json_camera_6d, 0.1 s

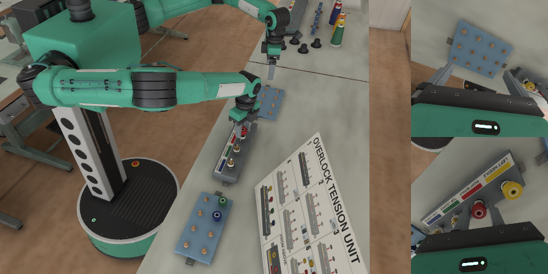R 138 -22 1121, 2 71 70, 73 -49 48, 39. L 264 -279 1245, 1 71 70, -10 70 -71, 110. Base. Camera 848, -2 -71 -70
{"right": {"position": [0.138, -0.022, 1.121], "rotation": [-0.684, -0.498, 0.533, 0.729, -0.491, 0.477], "gripper": 0.039}, "left": {"position": [0.264, -0.279, 1.245], "rotation": [0.994, 0.063, -0.084, -0.104, 0.697, -0.710], "gripper": 0.110}, "base": [0.000, 0.000, 0.000]}

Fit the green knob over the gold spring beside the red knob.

{"right": {"position": [0.138, -0.022, 1.120], "rotation": [-0.697, -0.490, 0.524, 0.717, -0.499, 0.487], "gripper": 0.039}, "left": {"position": [0.264, -0.279, 1.245], "rotation": [0.994, 0.062, -0.085, -0.104, 0.698, -0.709], "gripper": 0.110}, "base": [0.000, 0.000, 0.000]}
